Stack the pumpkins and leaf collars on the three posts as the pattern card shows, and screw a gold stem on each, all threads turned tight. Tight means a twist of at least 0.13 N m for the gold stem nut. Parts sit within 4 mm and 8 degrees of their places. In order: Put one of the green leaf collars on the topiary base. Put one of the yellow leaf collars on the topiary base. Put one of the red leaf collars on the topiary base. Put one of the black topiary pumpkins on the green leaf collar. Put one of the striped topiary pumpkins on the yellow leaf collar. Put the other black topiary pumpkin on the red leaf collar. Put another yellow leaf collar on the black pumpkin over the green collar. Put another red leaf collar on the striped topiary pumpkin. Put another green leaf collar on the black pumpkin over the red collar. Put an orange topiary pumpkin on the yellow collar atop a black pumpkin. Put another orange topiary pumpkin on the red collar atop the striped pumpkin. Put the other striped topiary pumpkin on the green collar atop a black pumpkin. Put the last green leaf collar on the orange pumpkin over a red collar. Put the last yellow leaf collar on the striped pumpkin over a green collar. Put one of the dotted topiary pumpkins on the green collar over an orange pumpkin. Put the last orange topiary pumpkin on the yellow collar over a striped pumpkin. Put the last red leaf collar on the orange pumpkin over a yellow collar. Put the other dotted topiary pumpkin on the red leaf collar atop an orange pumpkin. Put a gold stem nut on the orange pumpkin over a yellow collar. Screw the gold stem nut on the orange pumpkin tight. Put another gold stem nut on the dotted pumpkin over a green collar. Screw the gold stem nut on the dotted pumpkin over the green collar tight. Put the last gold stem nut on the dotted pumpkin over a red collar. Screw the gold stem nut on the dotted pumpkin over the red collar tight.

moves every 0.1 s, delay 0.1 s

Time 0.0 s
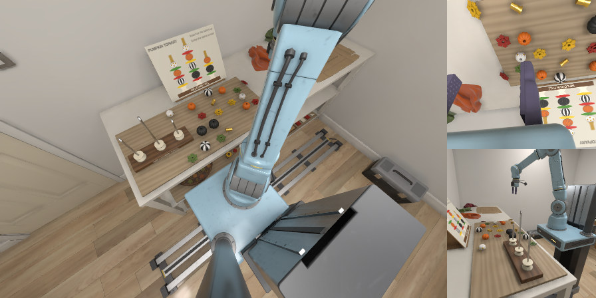C562 R548596385500600500419500441072e529514312

hold
R497503499499502500500
R493507497498505499500
R487513494497509498500
R482518491496512497500
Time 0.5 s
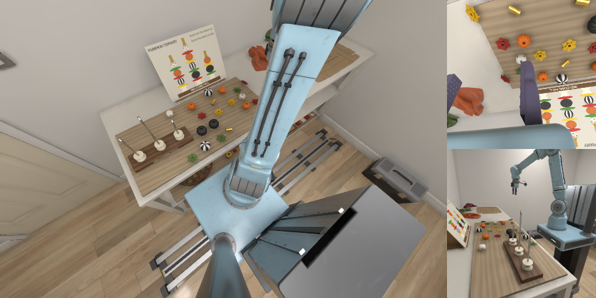C562 R545599384501600497415500447072e528514313

R478522490494514497500
R475525489493516497500
R475525489493517497500
R474525488493518498496
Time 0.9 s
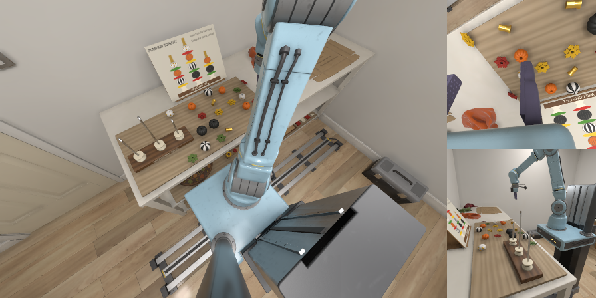C562 R536608380504599489406500466072e526515316

R474525488493518499500
R474526488492517499500
R474525488492517499500
R474525489493517500500
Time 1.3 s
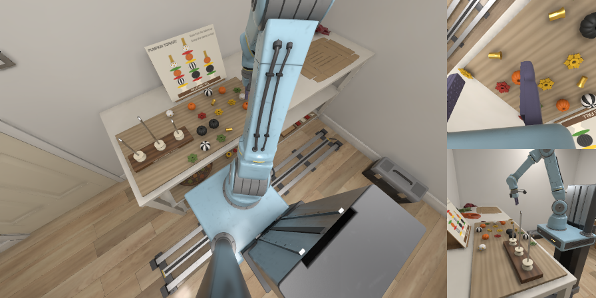C562 R525619374502597477400500491068e524517322

R473525488493517500500
R473525488492517501500
R473525489492517502500
R474524489493517502500
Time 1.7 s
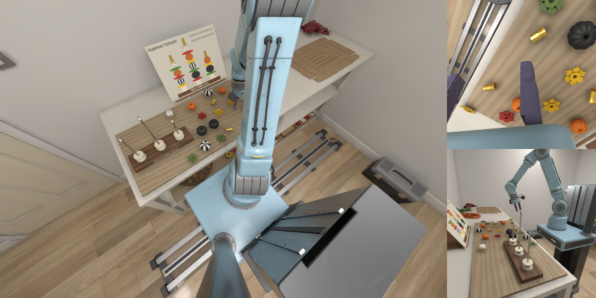C562 R513630369494594466401500517068e521521331

R473525489493518502500
R473524489493518503500
R473524489493517503500
R472524489494517504500
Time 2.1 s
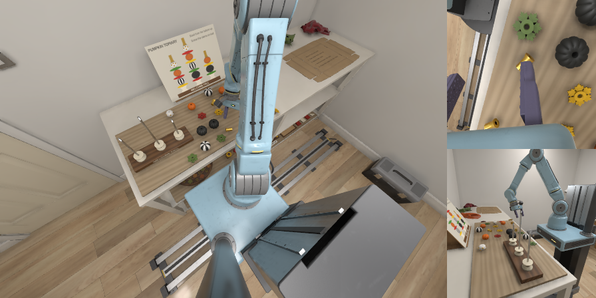C562 R500642364480589459411501546068e518527342

R473522490495516504500
R477521491495515504500
R483520494496511503500
R490520497498507502500
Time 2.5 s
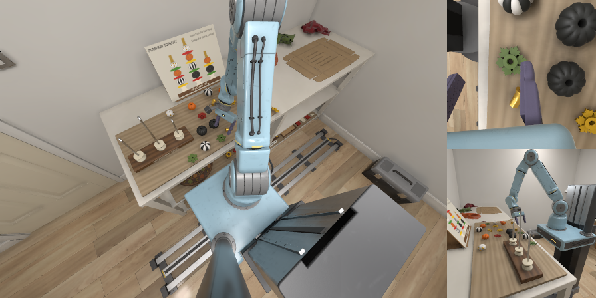C562 R490651360466585458423500563068e517533351

R496515498
R499507499
Re504501502
hold
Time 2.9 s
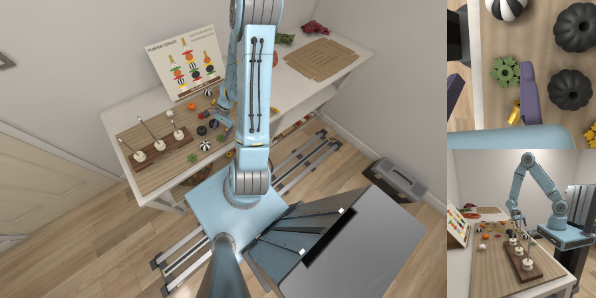C562 R489655359464584459425500566068e517536354

hold
R500501501
R502506502
R504513503
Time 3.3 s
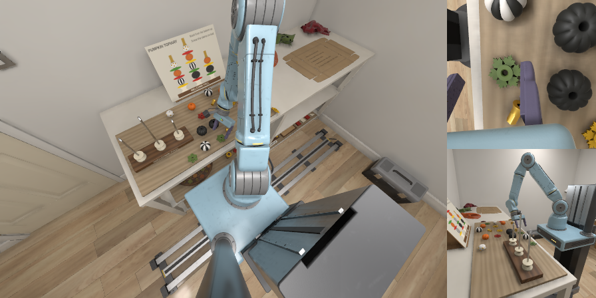C562 R489656360465584459424500565068e518536355

R504518503
R502519502
R501518501
R501517500
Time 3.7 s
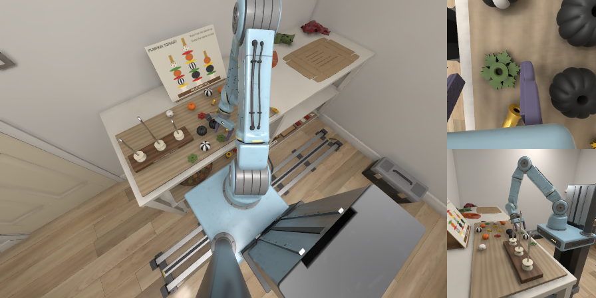C562 R490664361464584459424500565068e520543362

R501514498
R502510497
R504506496
R504503497
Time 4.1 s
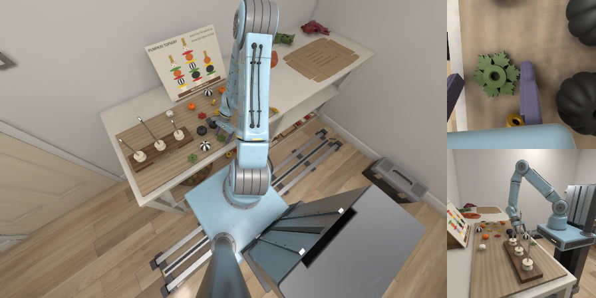C562 R491669360464584459424500565068e520547365

hold
hold
R500500500500500500473
hold
hold
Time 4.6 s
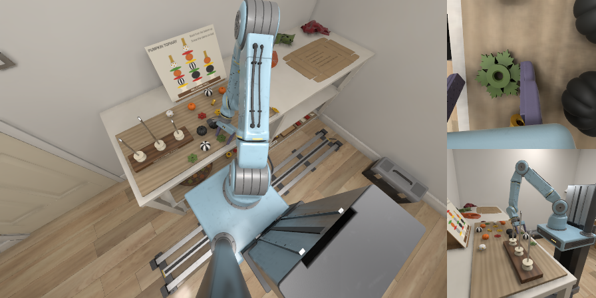C562 R492669359464584459424500565068e521547365

hold
hold
hold
R500500500500500500491
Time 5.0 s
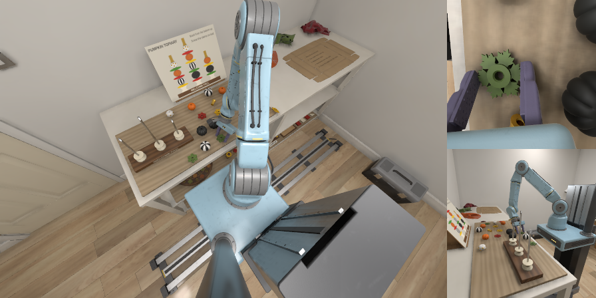C562 R492669359464584459424500566047e521547365

hold
hold
hold
hold
R500491500
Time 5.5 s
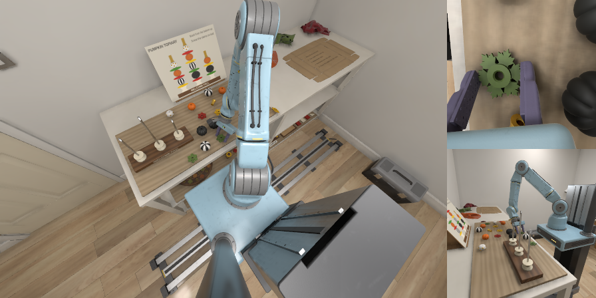C562 R492670359464584459424500566047e521547365

R499481500
R494472500
R488467501
R477466501
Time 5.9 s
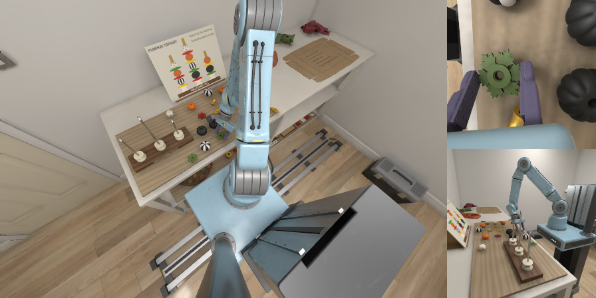C562 R491662359464584459424500566047e520541360

R467469502
R461471503499499500500
R461471502
R462471502500499501500
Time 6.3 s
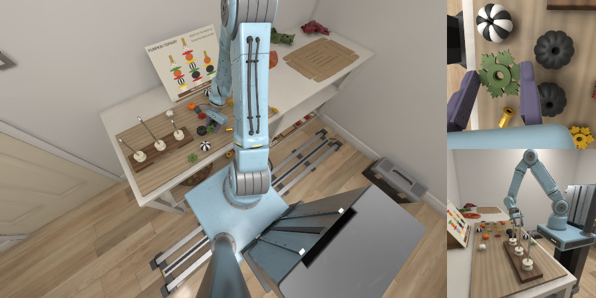C562 R478648360465584459424501565047e512532349

R463471502
R463471502500499501500
R462471502500499500500
R465473502500499500500
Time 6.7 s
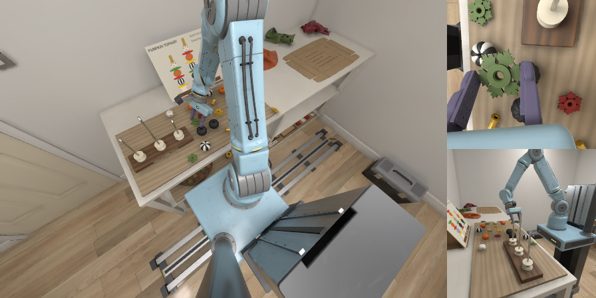C562 R462635361465584458423500564047e505527341

R469476502
R476481502500499501500
R483487501
R491493500
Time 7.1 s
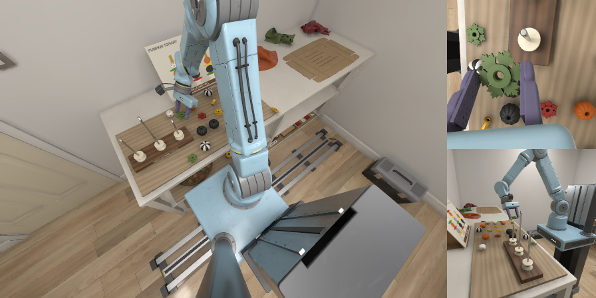C562 R448625361466584458422500563047e501525336

R497498500500500500500
hold
hold
hold
R493501498
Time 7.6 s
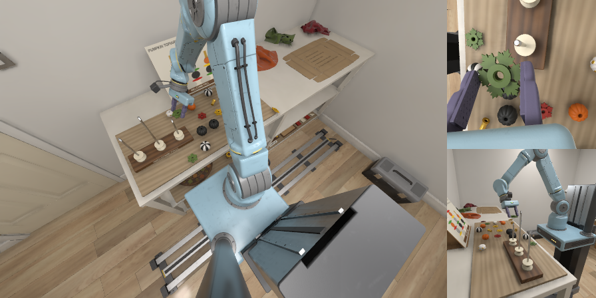C562 R446623361466584458422500563047e500525335

R485501496
R480501494
R482501494
R488504496
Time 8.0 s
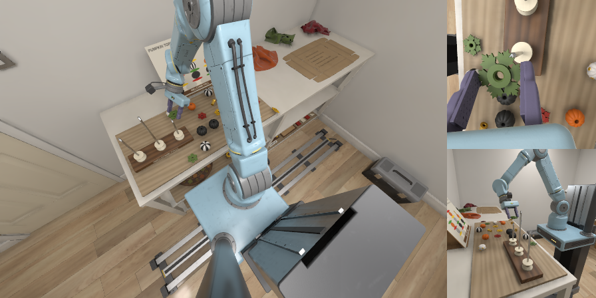C562 R441624360466584457422500563047e497526336

R493508498
R497509499
R499507499
R500507500
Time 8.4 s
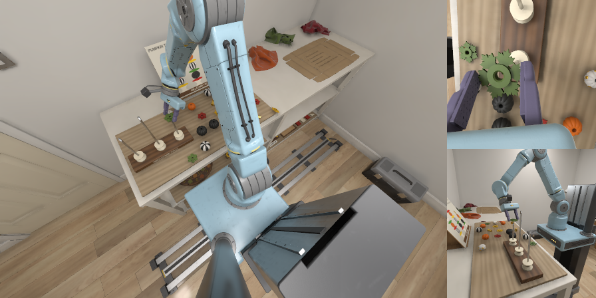C562 R437627358466584457422500563047e495528337

R500510500
R500513500
R500515500
R500521500
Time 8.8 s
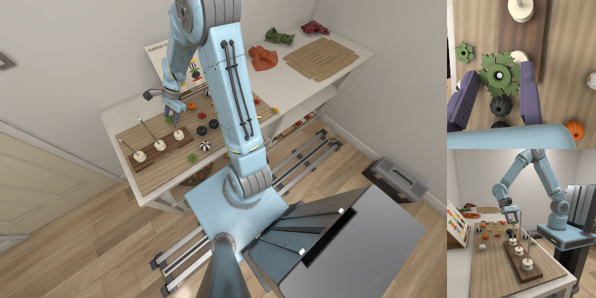C562 R437631358466584458422500563047e494529339

R500527500e496514517
R500531500
R500531500
R500531500
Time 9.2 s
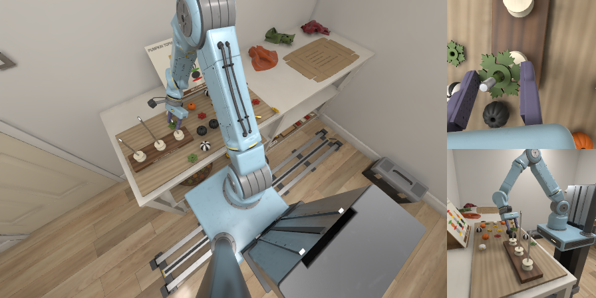C562 R437641358466584457422500563047e491535346

R500529500
R500524500
R500517500
R500510500
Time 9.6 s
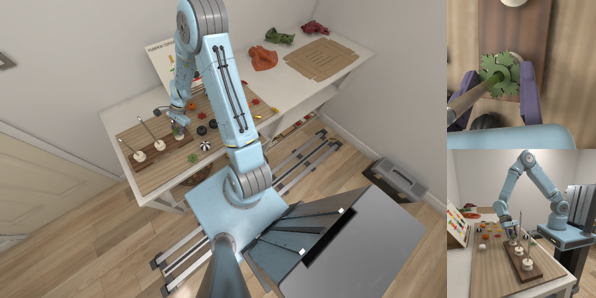C562 R437654358466584457422500563047e488542353

R500505500
hold
R500501500500500500513
hold
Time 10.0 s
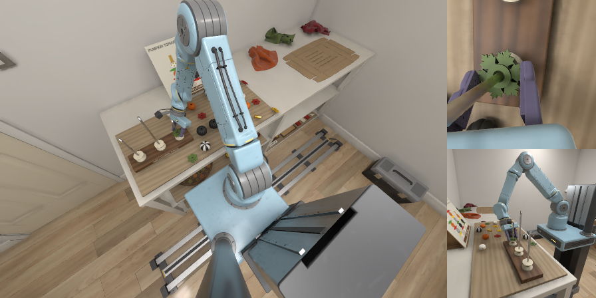C562 R437656358466584457422500563047e488544355

hold
hold
hold
R498500502
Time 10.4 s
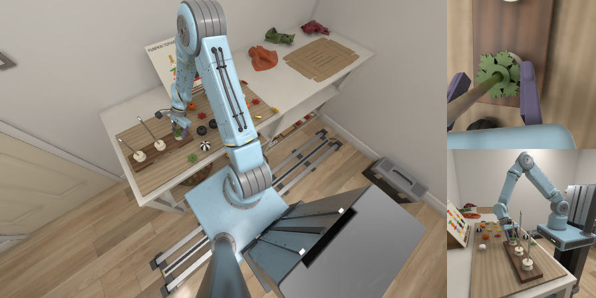C562 R437657358466584457422500563060e488544355

R497500503
hold
R499499501
hold
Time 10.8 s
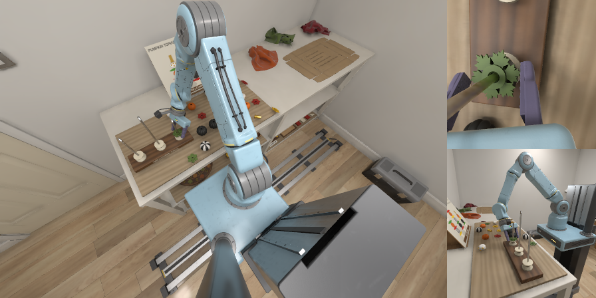C562 R436657359466584457422500563060e487544355

hold
R503493504
R507486509500499500500
R516483517500496500500
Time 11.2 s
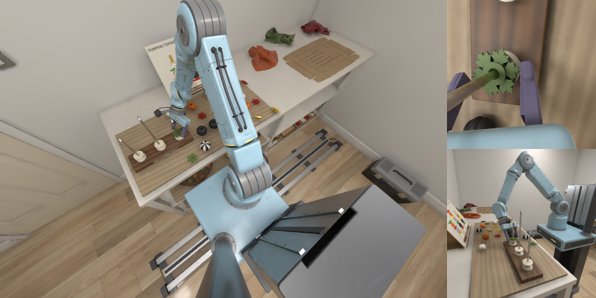C562 R437654360466584457422500563060e488544354

R524486522500493500503
R531493527500489500503
R536501529500485500504
R539505531500484500500
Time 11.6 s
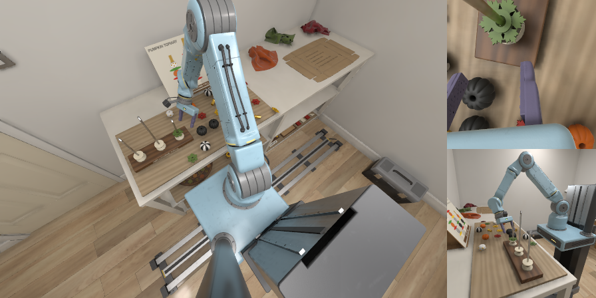C562 R450650372473584453413500549065e495543357

R539505531500483500500
R539504531500483500500
R539504531500484500500
R540504532500484500500
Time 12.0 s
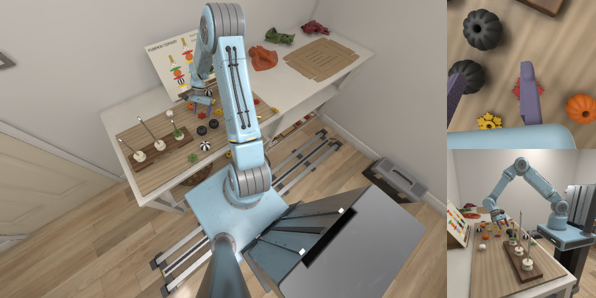C562 R465652384484584448404500529065e500548363

R539504531500484500500
R535503529500485500500
R531503525500487500500
R520509516500491499500
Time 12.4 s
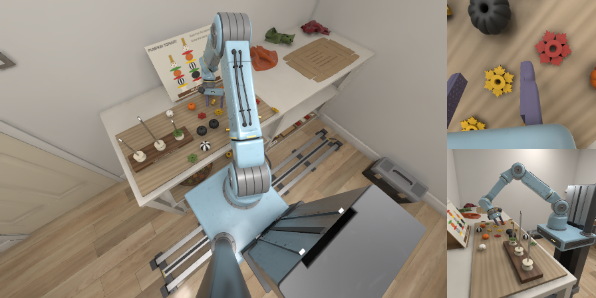C562 R482653399497584445400499504065e506556370

R510514508500495499500
R503510503
hold
R500500500
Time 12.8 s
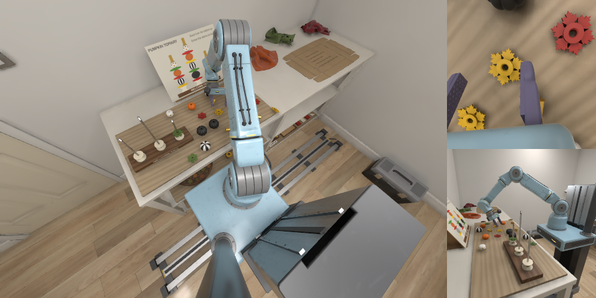C562 R485657401500584445400500500065e507560373

hold
R499501499500499500500
R499504497500495500500
R498509496500491500500
R499514496500492500500e498507504
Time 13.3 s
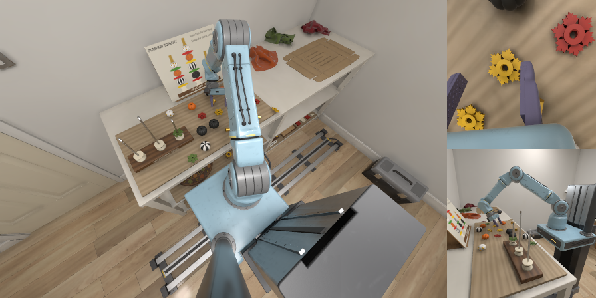C562 R485657400502584445400500497065e506560373

R499516498500495500500
R500518499
R500518500500499500500
R502514500
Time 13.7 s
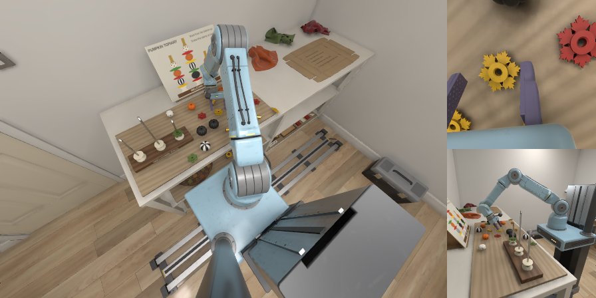C562 R484664399507584446401500488065e505564375

R504510500
R504505500
R505503501
hold
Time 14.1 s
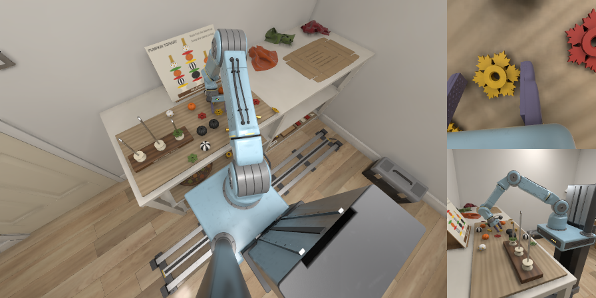C562 R486669399507584446401500488065e505567376

hold
R500500500501500500476
hold
hold
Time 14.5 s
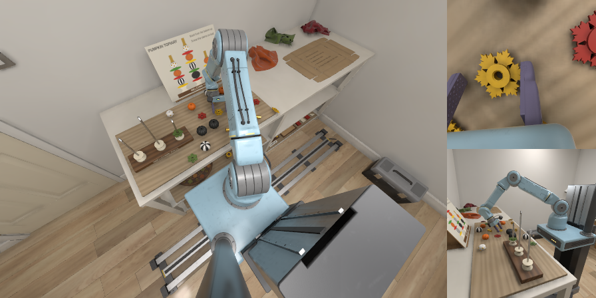C562 R487669400507584446401500488057e505567376

hold
hold
hold
R500500500500500500492
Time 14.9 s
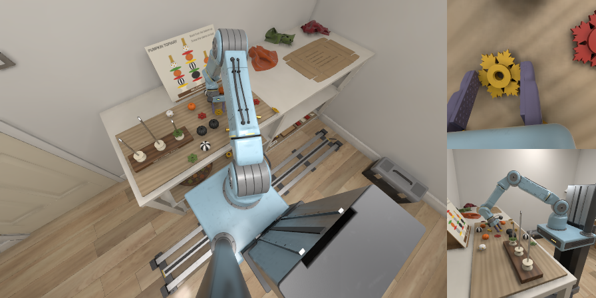C562 R487669400507584446401500488047e505567376

hold
hold
hold
hold
R500491499
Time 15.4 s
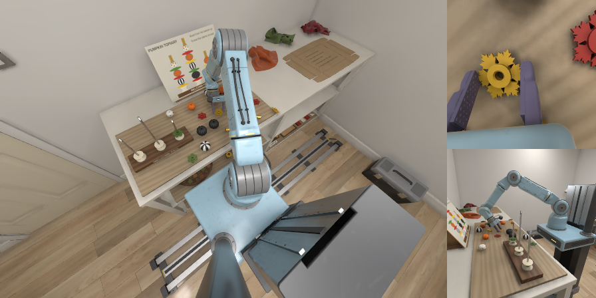C562 R487669400507584446401500488047e505567376

R498481499
R490471495
R479468490499499500500
R468471484
